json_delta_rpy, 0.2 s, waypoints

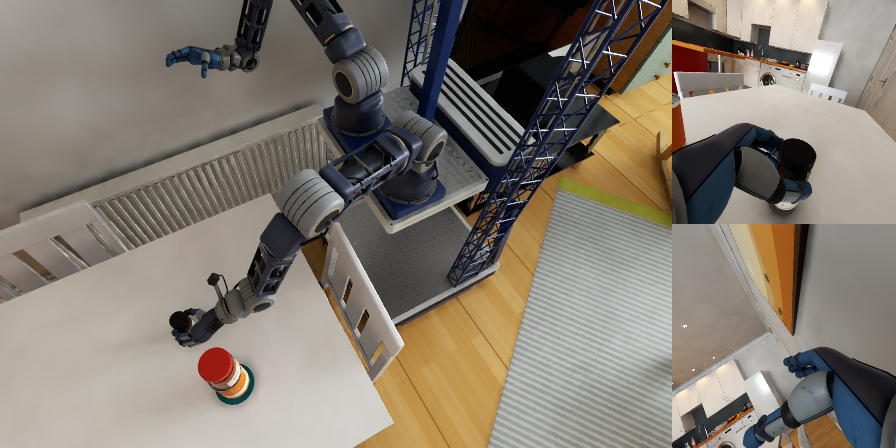R 604 -407 312, 63 75 17, 67 -65 37, 81, tips 13 -10 103, 18 89 104, 3 90 105, -11 90 102. L 878 193 68, 61 -62 -48, -71 -70 0, 39, tips 13 -12 105, 18 -64 106, 4 -63 106, -11 -63 102. Camera 678 653 1064, -23 -46 -86, -89 46 -1

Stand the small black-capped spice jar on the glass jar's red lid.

{"right": {"position": {"x": -0.3, "y": -0.2, "z": 0.2}, "rotation": {"roll": 0.0, "pitch": -0.1, "yaw": 0.0}}, "left": {"position": {"x": 0.0, "y": 0.2, "z": 2.0}, "rotation": {"roll": -0.2, "pitch": -0.5, "yaw": 0.4}, "grip": 0.30, "thumb": {"thumb_x": 1.0, "thumb_y": -16.1, "thumb_z": -3.1}, "index": {"index_x": 0.0, "index_y": 6.2, "index_z": -1.1}, "middle": {"middle_x": 0.0, "middle_y": 1.9, "middle_z": -1.1}, "ring": {"ring_x": 0.0, "ring_y": 2.9, "ring_z": -0.1}}}
